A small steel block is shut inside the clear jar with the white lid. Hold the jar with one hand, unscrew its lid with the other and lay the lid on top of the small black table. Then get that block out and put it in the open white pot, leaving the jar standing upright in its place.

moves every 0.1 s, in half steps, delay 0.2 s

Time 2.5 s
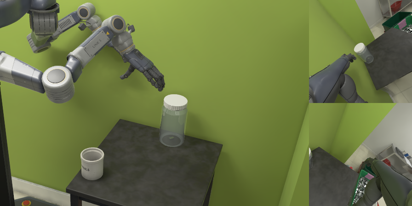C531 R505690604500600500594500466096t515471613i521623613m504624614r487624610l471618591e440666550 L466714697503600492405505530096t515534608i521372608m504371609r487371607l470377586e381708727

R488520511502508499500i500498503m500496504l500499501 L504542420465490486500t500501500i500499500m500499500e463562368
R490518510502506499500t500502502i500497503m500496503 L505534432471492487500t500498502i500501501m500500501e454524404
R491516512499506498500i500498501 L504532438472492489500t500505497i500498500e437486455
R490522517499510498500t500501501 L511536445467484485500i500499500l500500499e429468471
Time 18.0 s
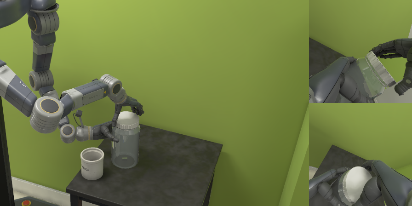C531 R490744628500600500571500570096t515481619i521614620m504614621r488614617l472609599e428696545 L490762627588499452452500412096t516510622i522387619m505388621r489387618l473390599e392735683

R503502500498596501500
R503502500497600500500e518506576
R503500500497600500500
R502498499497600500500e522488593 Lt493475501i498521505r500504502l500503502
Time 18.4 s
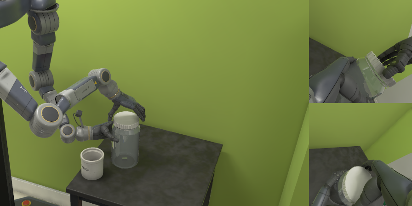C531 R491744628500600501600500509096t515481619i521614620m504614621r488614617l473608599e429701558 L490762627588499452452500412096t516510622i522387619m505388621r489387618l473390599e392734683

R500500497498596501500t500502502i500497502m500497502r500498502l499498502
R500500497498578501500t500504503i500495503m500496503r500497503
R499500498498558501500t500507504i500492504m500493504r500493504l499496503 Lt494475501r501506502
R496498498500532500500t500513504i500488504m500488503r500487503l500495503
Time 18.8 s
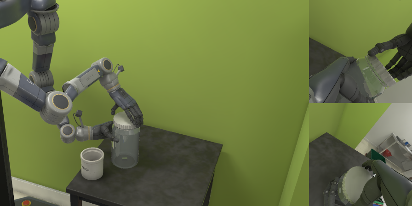C531 R492744628500600501580500440096t515481620i521612621m504613622r488613618l472607600e433699577 L490762627588499452452500412096t516510622i522388619m505388621r488387618l472391599e392735683

Rt500503501i500498501m500499500r500493502l500497502
Rt500506501i499497501m500500499
R497500500t500513503i499494502m500499500
Rt500517503i499491503m500496501
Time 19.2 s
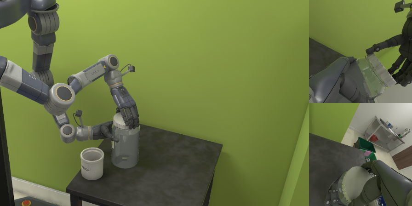C531 R492744628500600500566500425096t515487622i522607623m504607624r488603622l472602604e433698581 L490762627588499452452500412096t516511622i522388619m505388621r488387618l472391599e392735683

Rt500515503i499490503
R499500498500484500500t500518504i499485504m500491502r500495500l500496502
R499500498500462500500t499518504e500506460
R496500498500440500500m501492501r500499500
R494500499500420500500t498521504i499488503m501494501r500499500
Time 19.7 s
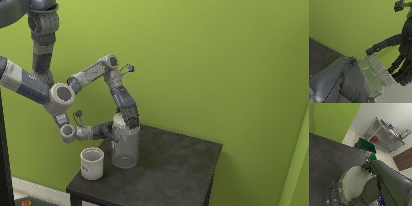C531 R492744628500600500570500429096t516489623i521606624m503606625r488603622l472601604e433698580 L490762627588499452452500412096t516511622i522388619m505388621r488387618l472391599e392735683

R493500500500406500500e484514407
R493502500500396500500
R492502499499394498500e480500413
R493500498499396498500
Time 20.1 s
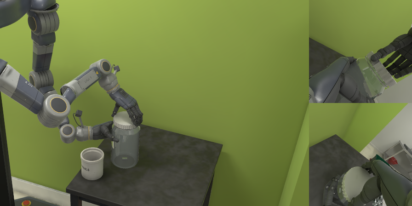C531 R491743628499600500599501488096t516488623i521605624m503605625r487601622l472599605e430701558 L490762627588499453453501412096t516510622i522388619m505388621r488387618l472391599e392734683

R493500498500404500500
R496502498500412500500
R496502498500416500500e506474478
R498502497503420500500 Li498522505m501511502
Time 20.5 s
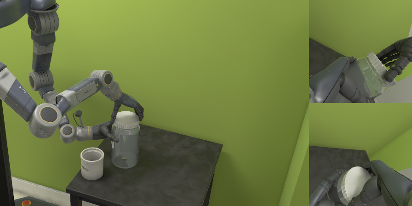C531 R490743628500600499581501559096t515489623i521605624m503606625r487602621l472599605e428698546 L490762627588499453453501412096t516511622i522388619m505388621r488387618l472391599e392735683

R496502495503420500500e515482511
R498500497500416500500
R499502496500412500500t498520504m502493501r501497501
R498500497501412502500
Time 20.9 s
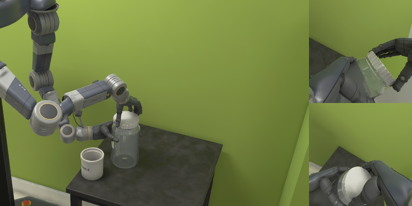C531 R490743627500600499532501595096t515489623i521605624m503606625r487602621l472599605e431693548 L490762627588499453453501412096t516511622i522388619m505388621r489387618l472391599e392735683

R499500498501426502500
R497498500502446499500
R497494500502472499500
R497492500
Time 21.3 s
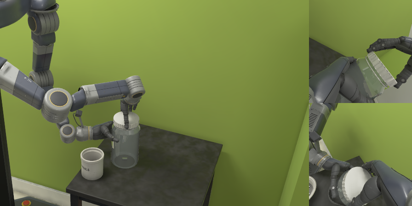C531 R490743627500600499474501596096t514488623i522605624m504605625r488602622l472599605e437688562 L490763627588499452452500412096t516511622i522388620m505388621r489387618l472391599e392735683

R498492501
hold
Rt501520504i499489503m501494500r499498500
hold
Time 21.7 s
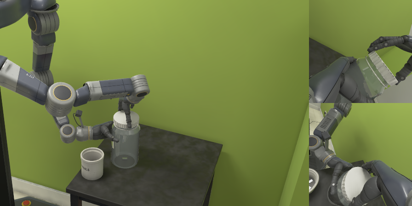C531 R490742627501600500466500594096t514488623i522605624m504605625r488602622l472599605e438687563 L490762627588499452452500412096t516511622i522388619m505388621r489387618l472391599e392735683

hold
R497492500
R497486500r500497501
R499480498
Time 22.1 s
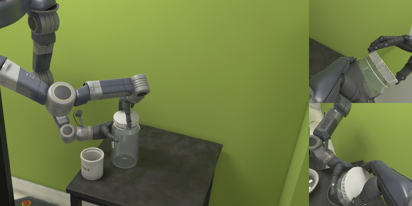C531 R490742627500600500467500594096t515489623i522605624m504605625r487602621l472599605e438687563 L490763627588499452452500412096t516511622i522388620m505388621r489387618l472391599e392735683

R499476498 Lm500512503
R497474500e505482494
R499476496500504500500
R505484479500514500500
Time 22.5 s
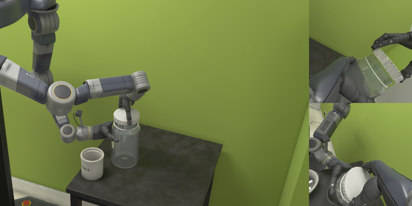C531 R490737627500600500467500594096t515489623i522605624m504605625r487602622l472599605e438684562 L490762627588499452452500412096t516511622i522388620m505388621r489387618l472391599e392735683

R510496460500526500500
R516500444501536502500
R520500433501544502500
R523500423500552500500
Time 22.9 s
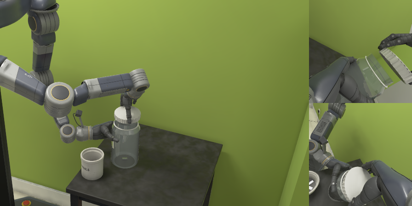C531 R492735622500600500477500597096t515489623i522605624m504605625r487602622l472599605e437685556 L490762627588499452452500412096t516511622i522388620m505388621r489387618l472391599e392735683

R524504418499556498500
R526514417500556500500e461516437 Lt495475502i499523506
R525532422500556500500e462518448
R521560435500554500500e460532465
